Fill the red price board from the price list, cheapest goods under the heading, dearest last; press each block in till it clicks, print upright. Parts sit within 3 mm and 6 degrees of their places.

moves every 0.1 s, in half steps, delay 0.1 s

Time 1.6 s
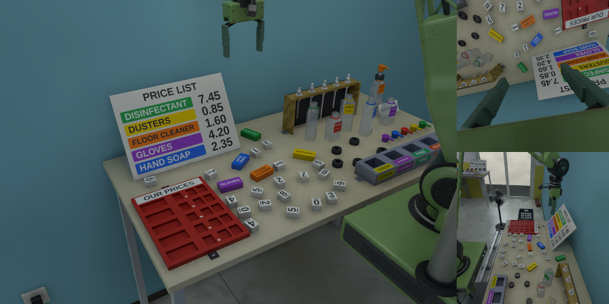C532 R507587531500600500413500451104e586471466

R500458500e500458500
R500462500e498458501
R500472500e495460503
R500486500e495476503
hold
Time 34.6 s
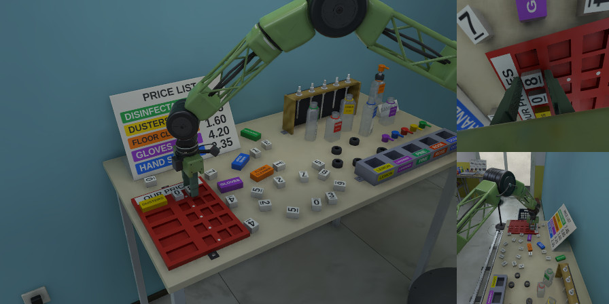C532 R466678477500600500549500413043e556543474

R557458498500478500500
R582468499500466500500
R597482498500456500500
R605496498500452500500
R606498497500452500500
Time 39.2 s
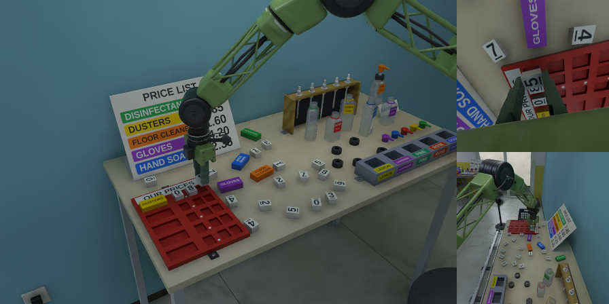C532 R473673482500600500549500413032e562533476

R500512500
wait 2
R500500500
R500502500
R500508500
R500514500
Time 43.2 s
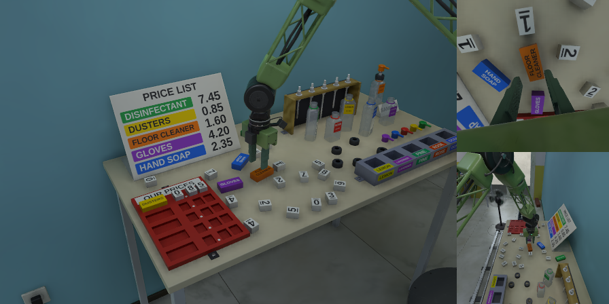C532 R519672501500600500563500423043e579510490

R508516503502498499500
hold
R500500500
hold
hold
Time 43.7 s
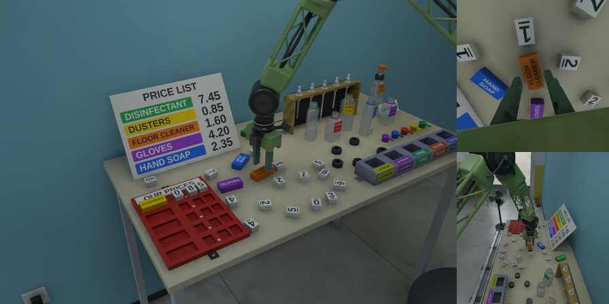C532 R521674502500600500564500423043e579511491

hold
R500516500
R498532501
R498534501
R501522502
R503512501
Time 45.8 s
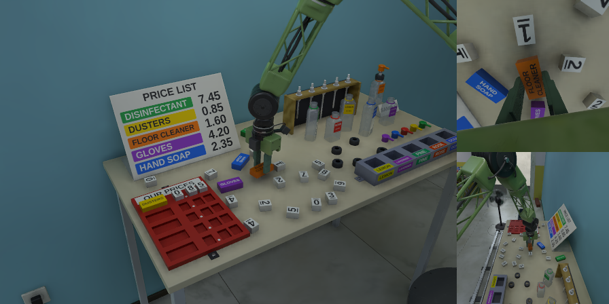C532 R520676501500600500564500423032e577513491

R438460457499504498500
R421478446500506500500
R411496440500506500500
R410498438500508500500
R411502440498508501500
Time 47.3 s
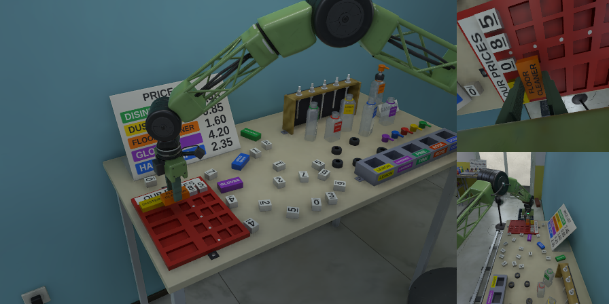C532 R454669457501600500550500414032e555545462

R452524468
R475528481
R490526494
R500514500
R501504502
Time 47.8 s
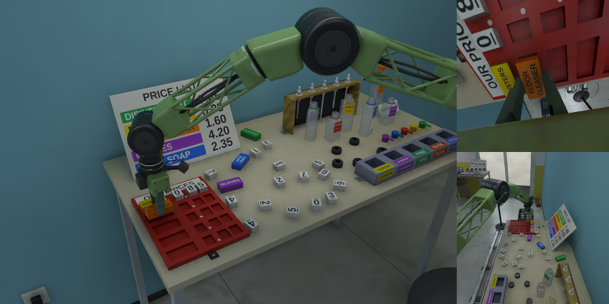C532 R446675451500600500549500413032e549559458

hold
hold
R500508500
R500514500
R500518500
R500520500
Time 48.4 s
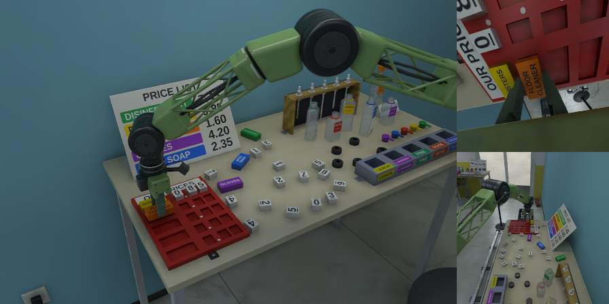C532 R446677451500600500549500413032e548560458

R500528500
R500536500
R500542500
R500550500
hold
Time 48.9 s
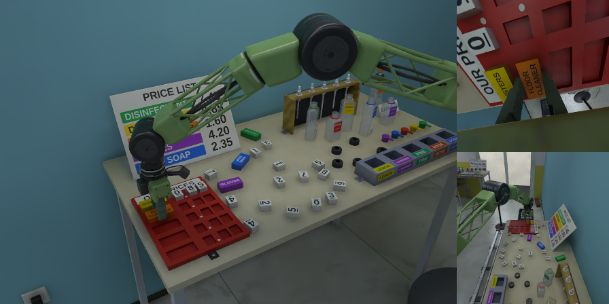C532 R446679451500600500549500413032e547563458

R500544500
R500522500
R500502500
R500498500
R500496500
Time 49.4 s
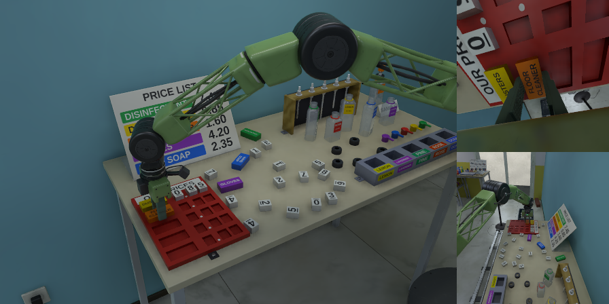C532 R446679451500600500549500413032e548562458

hold
hold
R500496500500500500510
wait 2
R500502500
hold
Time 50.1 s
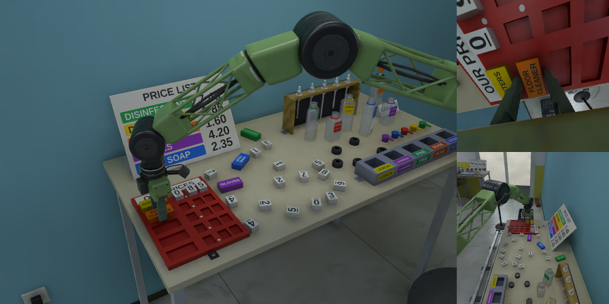C532 R446679451500600500549500413043e548561458

hold
R500484500
R502468504
R520454521
R539456545
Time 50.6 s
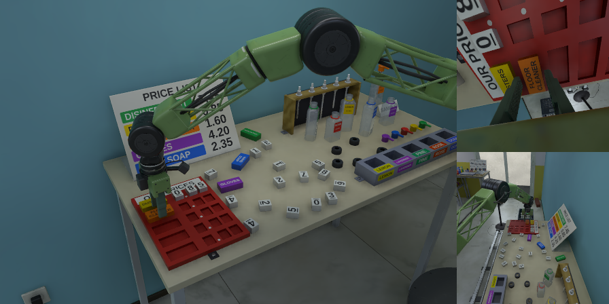C532 R446675452500600500549500413043e549559458

R556466566500498500500
R567484574
R569496579499498498500
R570498581
R570500581500498500500
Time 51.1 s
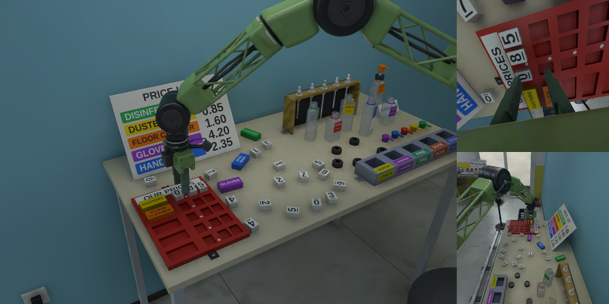C532 R462669470500600500550500413043e557541468

R570500581502496499500
R570500581
R569500579499498498500
R572500580
R570498581500498500500
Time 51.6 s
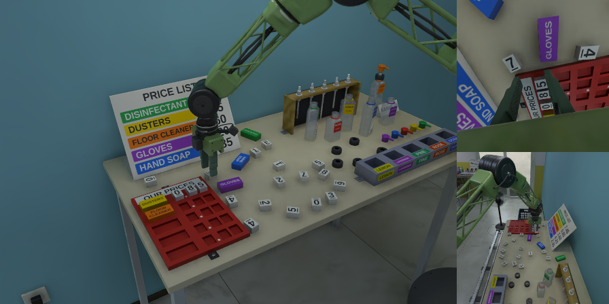C532 R481669491500600499552500415043e565528481

R569500579
R569500579502496499500
R570500581
R570500581
R572500580499498498500
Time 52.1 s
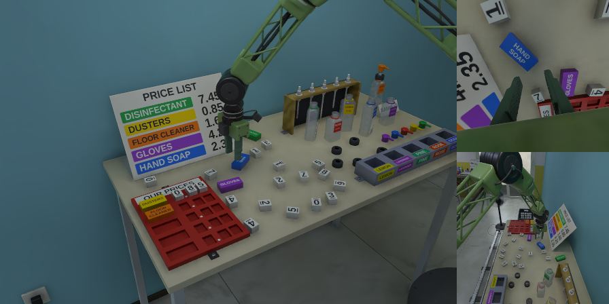C532 R500669513500600500554500416043e573519495

R569504579
R563510571
R552518559
R533524539502498499500
R517524520
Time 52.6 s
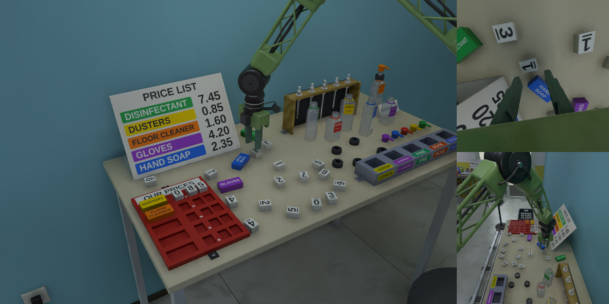C532 R516672531500600500555500416043e581515509

R506516508
hold
R500500500
hold
R499502498
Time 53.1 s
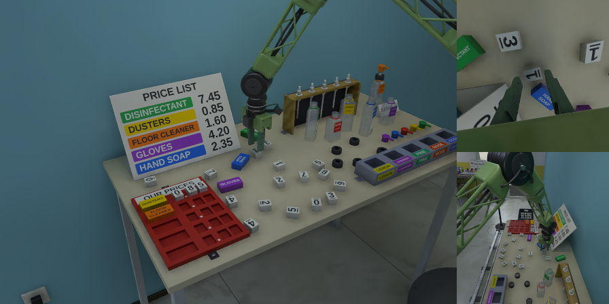C532 R518674533500600500556500417043e580516512

R500516500
R500530500
R500532500
R500524500
R500512500
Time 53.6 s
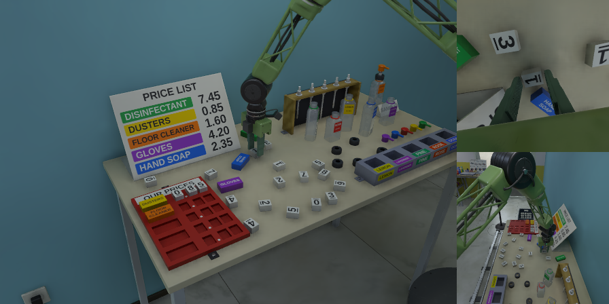C532 R518680533500600500556500417043e578519512

hold
hold
R500500500500500500460
R500502500500500500460
R500500500500500500460
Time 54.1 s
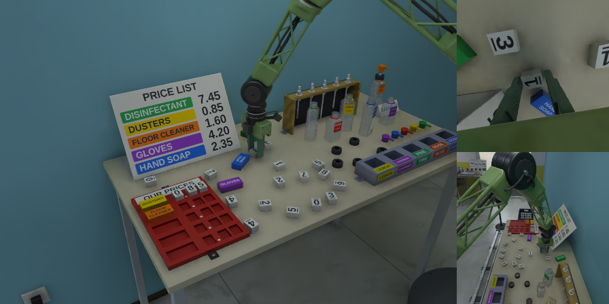C532 R518681533500600500556500417040e577520513

R500500500500500500466
hold
hold
hold
hold
R500482500
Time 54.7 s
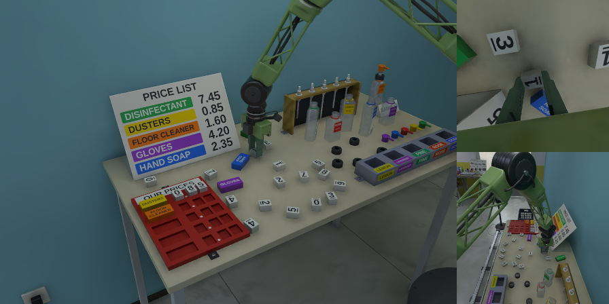C532 R518681533500600500555500417032e577520513

R498464496
R486446482
R472444463500502500500
R454458440
R441478424500502500500
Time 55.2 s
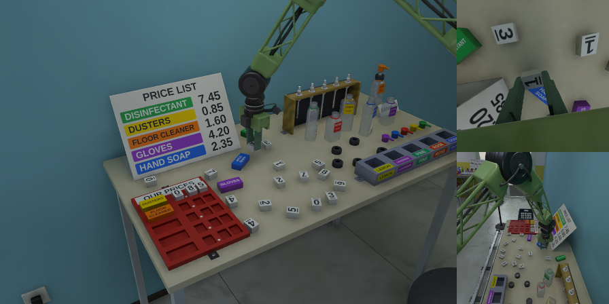C532 R515671529500600500555500417032e580515508

R434496415
R436498414498504501500
R436500414
R434502415500504500500
R433502413
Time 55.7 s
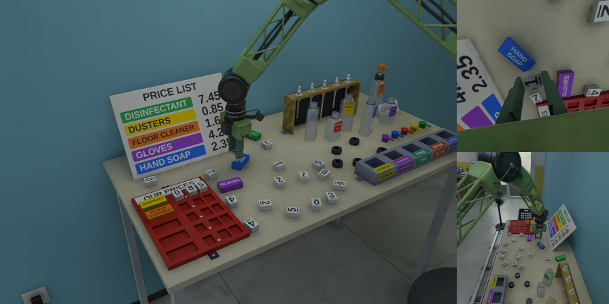C532 R498668507500600500553500415032e574518493

R434500415500502500500
R434500415499502503500
R436500414499504503500
R436500414
R434500415500502500500
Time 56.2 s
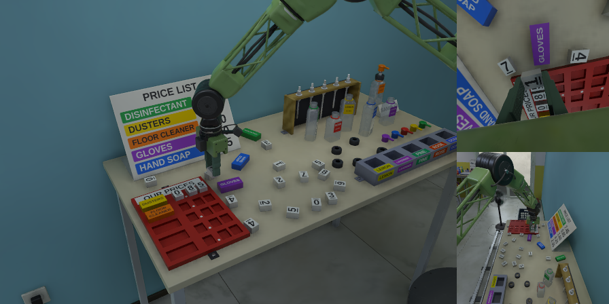C532 R481668484500600500551500414032e566527478

R436504418500502500500
R440508423
R452516437498502501500
R465524453
R481528476
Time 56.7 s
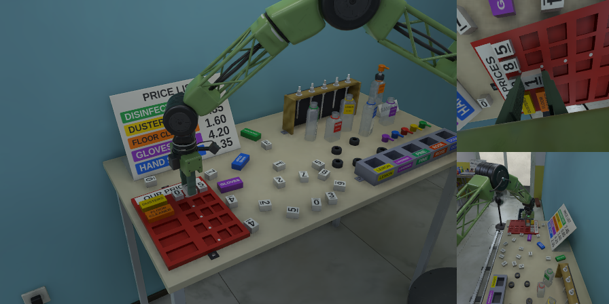C532 R465670464500600500549500413032e558539465

R493524490
R500516500
hold
hold
hold
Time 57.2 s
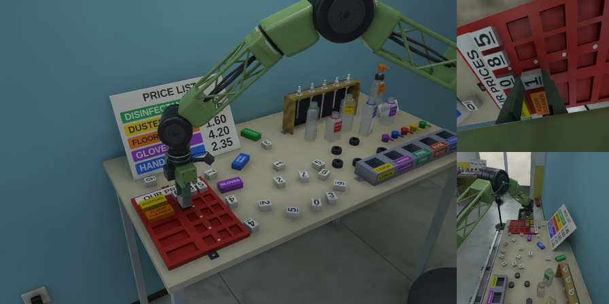C532 R462675460500600500549500413032e556543463

R500508500
R500516500
R500520500
R500518500
R500522500
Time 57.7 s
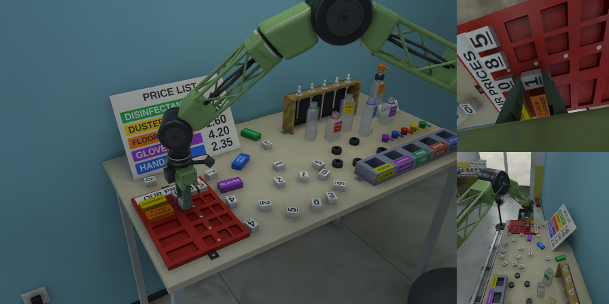C532 R462677461500600500549499413032e555545463

R500528500
R500528500
R500532500
hold
R500528500
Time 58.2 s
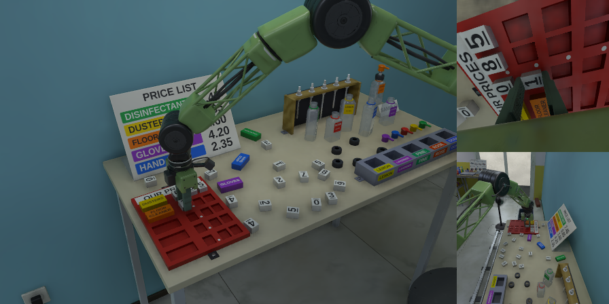C532 R462679461500600500549500413032e554547463

R500514500
R500500500
R500496500
hold
hold
R500496500500500500510
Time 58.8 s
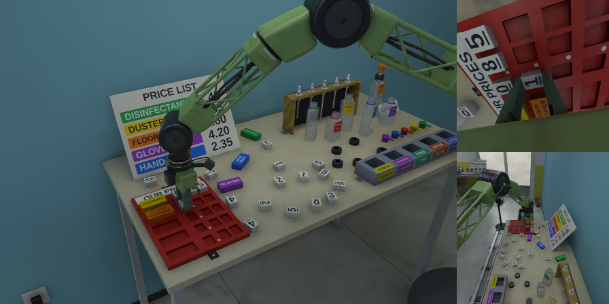C532 R462679461500600500549500413032e554546463

hold
hold
hold
hold
hold
R500484500
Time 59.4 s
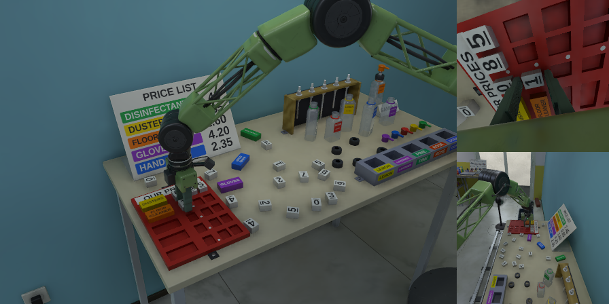C532 R462679461500600500549500413043e554546463

R504468500
R530454505500506500500
R557456511500518500500
R582468516500534500500
R597484518500550500500
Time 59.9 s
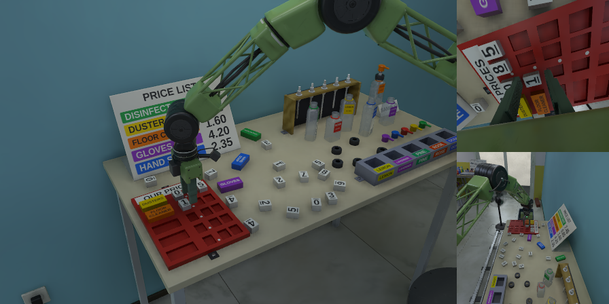C532 R468671462500600500544500410043e559536464

R605496521500560500500
R605496521500566500500
R605500521499568498500
R605500521499568498500
R603500522501568497500
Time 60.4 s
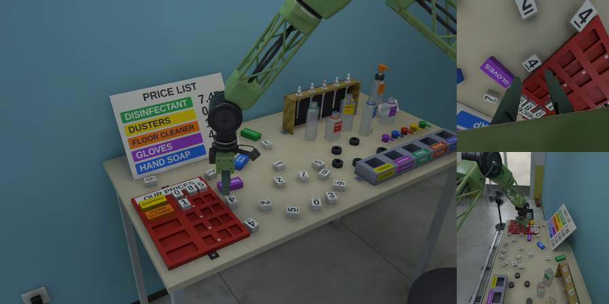C532 R495669467499600500491500400043e571518467

R602498520501568497500
R604500519499568498500
R605500521500568500500
R605500521499570498500
R602500520499570498500
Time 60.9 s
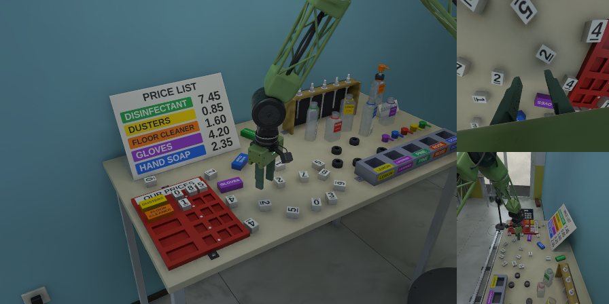C532 R523669472499600500434499425043e582506471

R603500522501568497500
R605500521502568499500
R602500520500568500500
R602498520499568498500
R603502522499564498500
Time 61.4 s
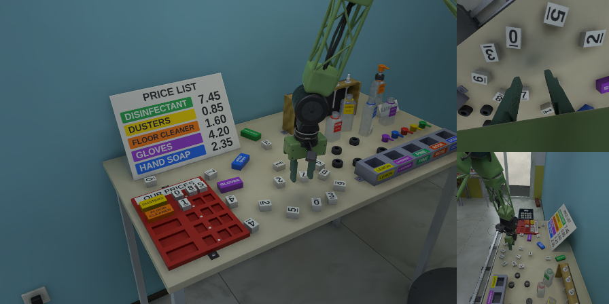C532 R551669478499600500402499479043e590497475

R602504520499558498500
R594510517499544498500
R577518515502528499500
R550524510502514499500
R527524504
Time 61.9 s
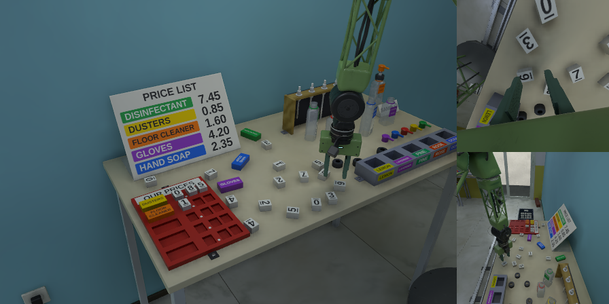C532 R576671483500600500403500525043e595494480

R510516502
hold
R500498500500500500500
hold
R500502500
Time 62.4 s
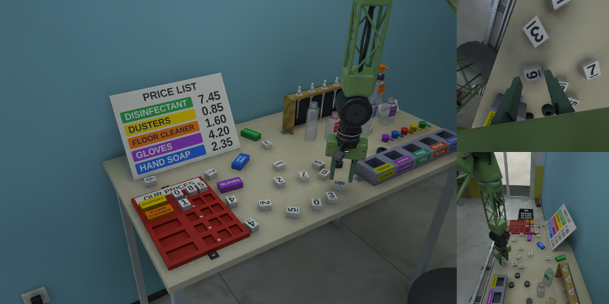C532 R579674483500600500404500527043e592496481

R498518501
R498532501
R500532500
R502522499
R500512500
